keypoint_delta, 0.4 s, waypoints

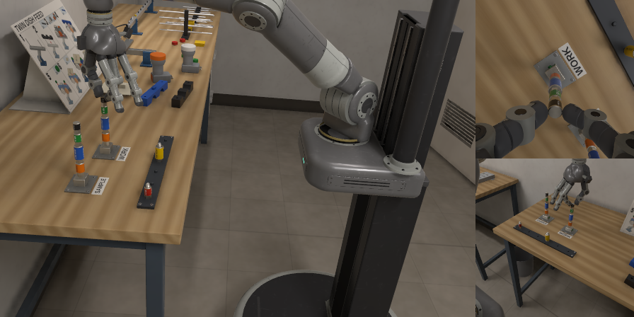R -308 483 1206, 0 100 0, 80 0 -61, 15, tips 0 -20 176, 30 98 175, 0 18 178, -30 95 176. Base. Camera 1541, 4 48 88, 100 -8 0

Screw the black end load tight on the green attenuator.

R509449500463499527537499471t500476500i500523485m500523500r500524486 B501500500
